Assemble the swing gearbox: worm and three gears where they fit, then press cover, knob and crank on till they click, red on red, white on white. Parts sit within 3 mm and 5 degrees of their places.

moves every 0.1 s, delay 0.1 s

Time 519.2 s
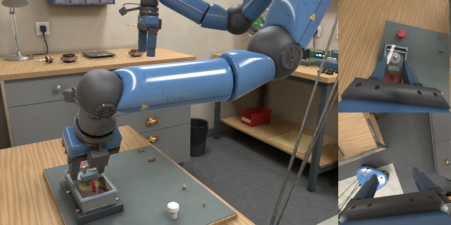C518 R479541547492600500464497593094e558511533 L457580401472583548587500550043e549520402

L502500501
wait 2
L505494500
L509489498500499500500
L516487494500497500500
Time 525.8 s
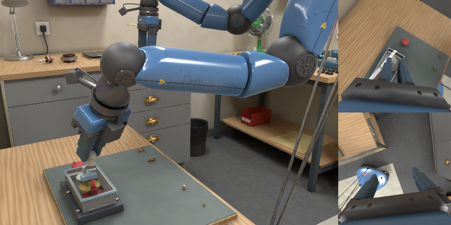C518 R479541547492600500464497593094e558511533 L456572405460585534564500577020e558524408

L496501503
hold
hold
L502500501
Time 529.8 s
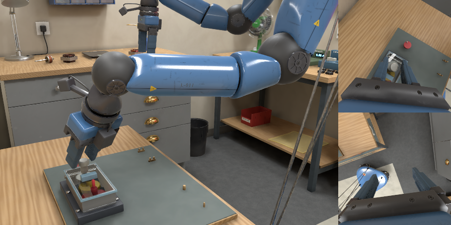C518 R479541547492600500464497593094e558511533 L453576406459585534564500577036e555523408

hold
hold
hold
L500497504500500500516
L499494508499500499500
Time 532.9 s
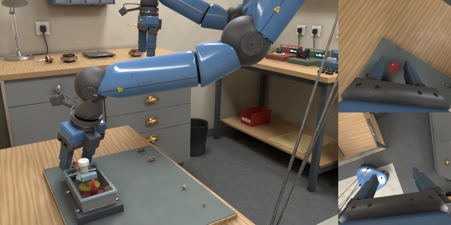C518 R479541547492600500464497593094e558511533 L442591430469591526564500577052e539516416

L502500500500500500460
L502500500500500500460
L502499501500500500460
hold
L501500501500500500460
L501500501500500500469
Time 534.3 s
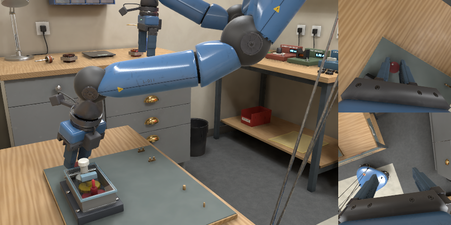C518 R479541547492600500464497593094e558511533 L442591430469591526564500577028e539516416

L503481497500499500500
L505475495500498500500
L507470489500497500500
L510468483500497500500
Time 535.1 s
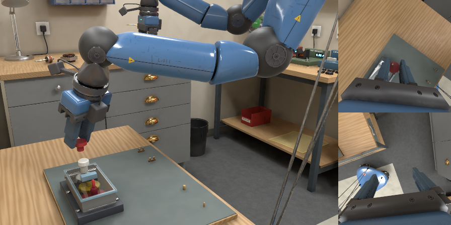C518 R479541547492600500464497593094e558511533 L450569413466591523557500582028e550522411

L519499463500496500500
L518505464499496500500
L516508470499496500500
L513509477500497500500
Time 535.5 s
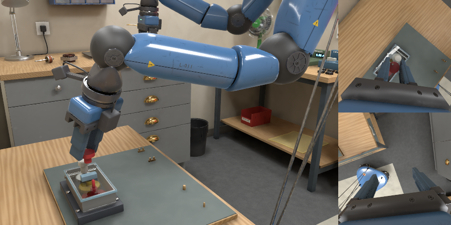C518 R479541547492600500464497593094e558511533 L457570399465591521552500585028e555523408

L509509485
L506508491499499500500
L503504496
hold
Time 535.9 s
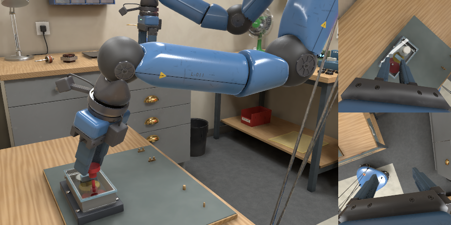C518 R479541547492600500464497593094e558511533 L460574392465591520550500587028e558524407

hold
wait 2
L501505501
L501511501501500500500
L501511501
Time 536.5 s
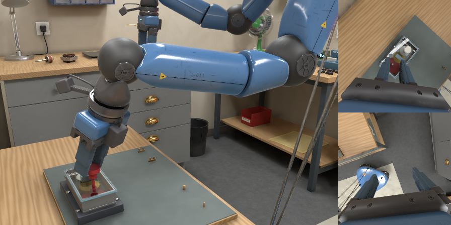C518 R479541547492600500464497593094e558511533 L460574392465591520550501587028e558524407

L501508501
L501505501
hold
hold
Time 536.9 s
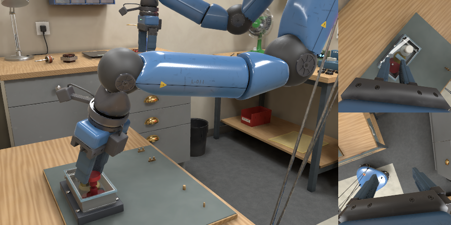C518 R479541547492600500464497593094e558511533 L460578392465591521550500587028e558524407

hold
L501507501
L502510501
L502514501
L502518501
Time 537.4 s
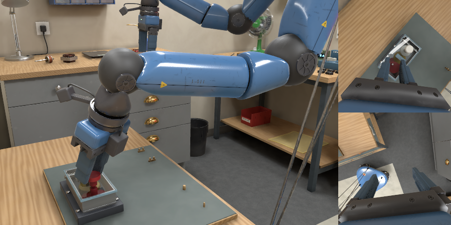C518 R479541547492600500464497593094e558511533 L460578392464591521550500587028e558524407

L501519501
L501518501500500498500
hold
hold
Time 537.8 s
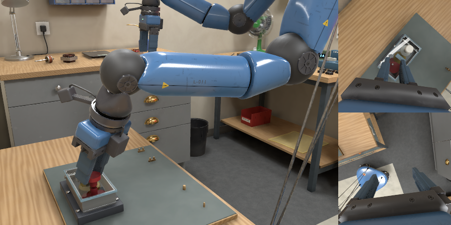C518 R480541548491600499464497593094e558511533 L460578392464591520550501587028e557524407

hold
hold
L502508501
L502499501
L501497501
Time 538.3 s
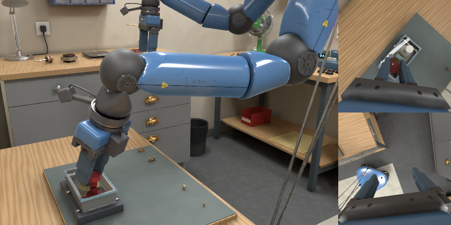C518 R479541547492600500464497593094e558512533 L460578392464591520550500587028e558524407

hold
hold
hold
hold
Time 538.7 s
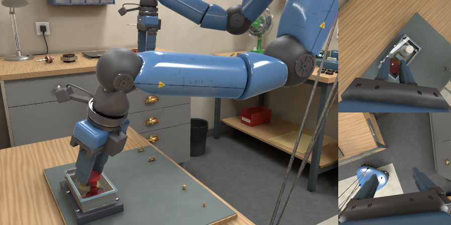C518 R479541547492600500464497593094e558511533 L460578392465591521550500587028e558524407

hold
L502498501500500500516
hold
hold
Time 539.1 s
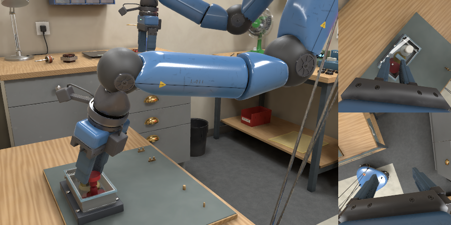C518 R479541547492600500464497593094e558511533 L460578392465591521550500587028e558524407

hold
hold
hold
hold
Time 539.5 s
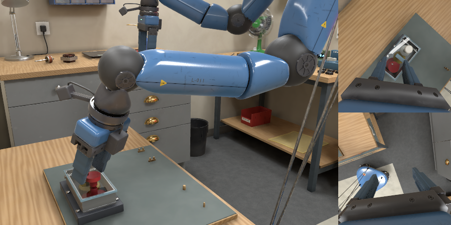C518 R479541547492600500464497593094e558511533 L460577392465591520550500587044e558524407

hold
hold
hold
L503492501
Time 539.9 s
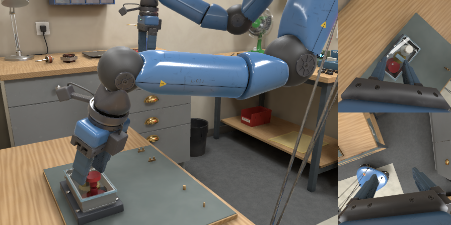C518 R479541547492600500464497593094e558511533 L460577392465591520550500587044e558524407

L504483502
L508475503
L514468503
L521462504
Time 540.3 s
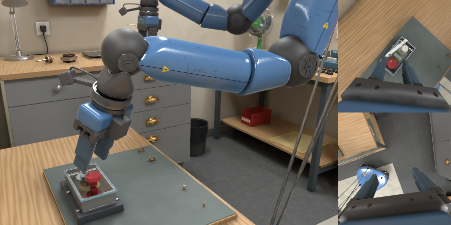C518 R479541547492600500464497593094e558511533 L463568393465591520550500587044e559525407

L526459506
L527464506
L524472505
L518481504
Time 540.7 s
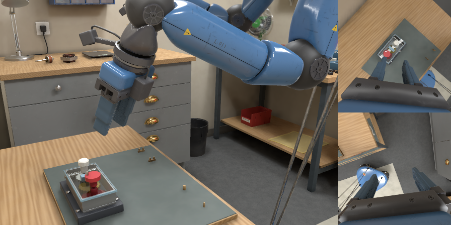C518 R479541547492600500464497593094e558511533 L473552395464591520550500587044e565526409

L513488504
L507495503
L503499501
hold
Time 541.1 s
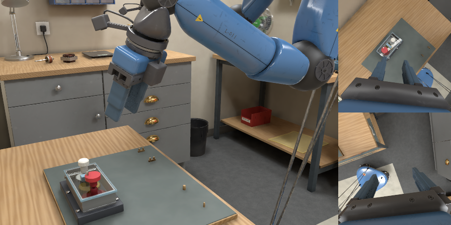C518 R479541547492600500464497593094e558511533 L477547396465591520550500587044e567527410

hold
hold
hold
hold
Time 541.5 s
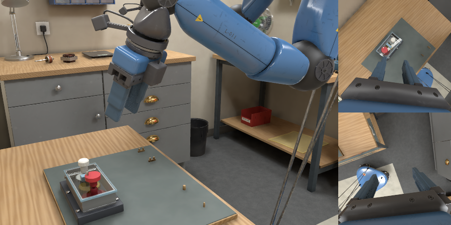C518 R479541547492600500464497593094e558511533 L477547396465591520550500587044e567527409

hold
hold
hold
hold
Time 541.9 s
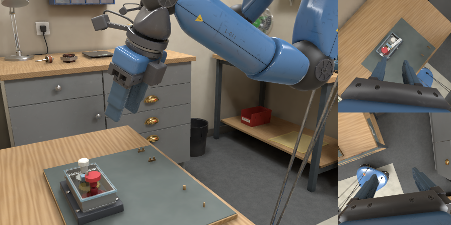C518 R479541547492600500464497593094e558511533 L477547396465591520550500587044e567527409

done
